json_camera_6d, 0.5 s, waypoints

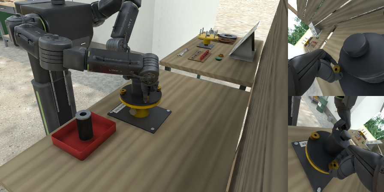R 8 5 837, -4 86 51, 13 -50 85, 12, tips 13 21 104, 13 54 105, 6 37 53, -8 34 48, -18 34 44. L -32 -74 967, -4 86 52, -82 26 -50, 11, tips 13 -23 104, 13 -56 105, 6 -38 53, -8 -37 47, -18 -35 43. Base. Camera 572, 4 -86 -51
{"right": {"position": [0.008, 0.005, 0.837], "rotation": [-0.991, -0.103, 0.089, 0.129, -0.504, 0.854], "gripper": 0.012, "thumb": [0.013, 0.021, 0.104], "index": [0.013, 0.054, 0.105], "middle": [0.006, 0.037, 0.053], "ring": [-0.008, 0.034, 0.048], "little": [-0.018, 0.034, 0.044]}, "left": {"position": [-0.032, -0.074, 0.967], "rotation": [0.566, 0.445, -0.694, -0.824, 0.263, -0.503], "gripper": 0.011, "thumb": [0.013, -0.023, 0.104], "index": [0.013, -0.056, 0.105], "middle": [0.006, -0.038, 0.053], "ring": [-0.008, -0.037, 0.047], "little": [-0.018, -0.035, 0.043]}, "base": [0.000, 0.000, 0.000]}

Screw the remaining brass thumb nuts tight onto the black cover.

{"right": {"position": [0.008, 0.006, 0.836], "rotation": [-0.438, -0.473, 0.764, 0.898, -0.193, 0.396], "gripper": 0.000, "thumb": [0.014, 0.036, 0.100], "index": [0.015, 0.040, 0.101], "middle": [0.006, 0.037, 0.053], "ring": [-0.008, 0.034, 0.048], "little": [-0.018, 0.034, 0.044]}, "left": {"position": [-0.034, -0.075, 0.969], "rotation": [-0.375, 0.468, -0.800, -0.926, -0.220, 0.306], "gripper": 0.000, "thumb": [0.014, -0.040, 0.099], "index": [0.015, -0.041, 0.100], "middle": [0.006, -0.038, 0.053], "ring": [-0.008, -0.036, 0.047], "little": [-0.018, -0.035, 0.043]}, "base": [0.000, 0.000, 0.000]}
